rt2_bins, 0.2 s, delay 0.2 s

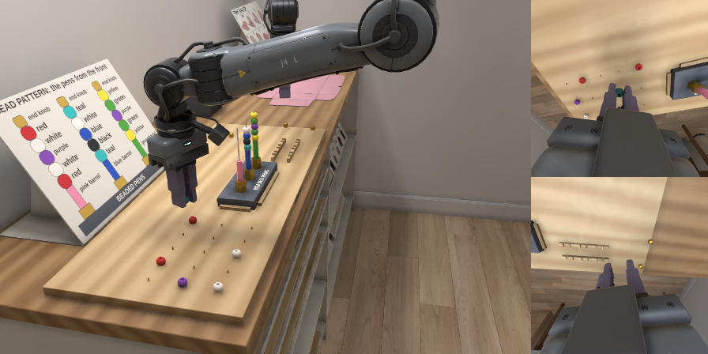R 300 -334 149, 0 0 -100, 22 -98 0, 26. L 388 202 102, 0 0 -100, -46 -89 0, 15. Base. Camera 65 935 502, 21 -88 -42, -98 -21 -4

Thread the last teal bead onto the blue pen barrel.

0 128 128 128 128 128 128 185 120 102 152 128 128 128 225 128 128 128
